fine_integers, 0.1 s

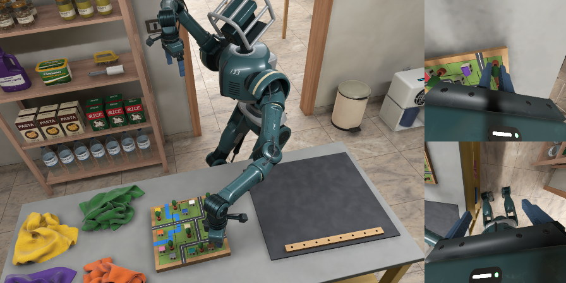R 349 -42 405, 0 0 -100, 0 -100 0, 110. L 532 562 61, 1 0 -100, 65 76 1, 17. Base. Camera 782 1081 1090, -33 -65 -69, -86 51 -8
34942,-4203,40539,-31402,2,-8,11000,53227,56199,6111,10953,29371,81,1670,0,0,0

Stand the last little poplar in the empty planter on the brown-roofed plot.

34968,-4183,40532,-31405,2,-2,11000,53229,56199,5911,10953,29381,63,3170,3,-1,0
